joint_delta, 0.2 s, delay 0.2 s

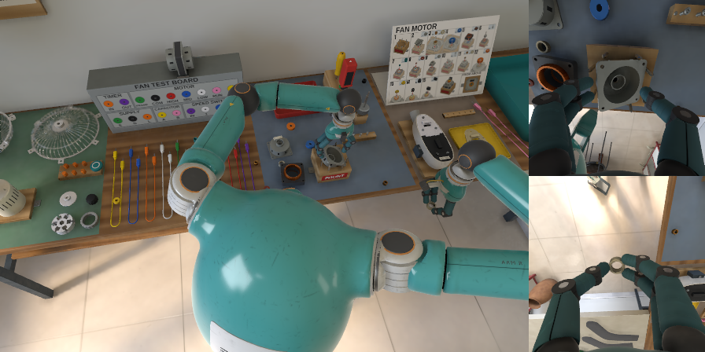R joints 85 110 -62 134 108 -83 17, 318 -345 202, 0 0 -100, 87 49 0, 16, tips 0 -19 145, 12 14 146, -12 14 146. L joints 99 26 -72 82 -92 92 17, 469 -35 107, -3 3 -100, 51 -86 -4, 65, tips 0 42 146, 12 -40 146, -12 -40 146. Torso joints 454. Base. Camera -253 -65 1068, 49 19 -85, 35 -94 -1

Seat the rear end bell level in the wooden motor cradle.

R500500500500500500500496t500503499i500498500m500498500 L516502511494516515472510t500505500i500494500m500495500 B500500500
